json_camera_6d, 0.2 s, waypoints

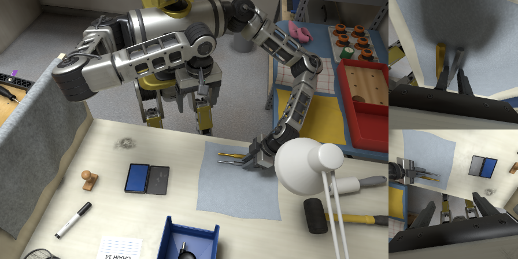R 9 -74 780, -2 61 79, -95 24 -21, 90. L 189 123 1001, -47 49 73, -12 79 -61, 21. Base. Camera 1632, 2 -61 -79
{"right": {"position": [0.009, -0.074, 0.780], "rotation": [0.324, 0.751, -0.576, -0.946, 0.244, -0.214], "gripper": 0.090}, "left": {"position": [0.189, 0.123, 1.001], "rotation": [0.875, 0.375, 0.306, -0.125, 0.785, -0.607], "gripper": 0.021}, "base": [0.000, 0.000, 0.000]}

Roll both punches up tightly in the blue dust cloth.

{"right": {"position": [0.017, -0.061, 0.806], "rotation": [0.433, 0.699, -0.569, -0.901, 0.331, -0.279], "gripper": 0.065}, "left": {"position": [0.191, 0.117, 0.995], "rotation": [0.875, 0.368, 0.313, -0.113, 0.785, -0.609], "gripper": 0.021}, "base": [0.000, 0.000, 0.001]}
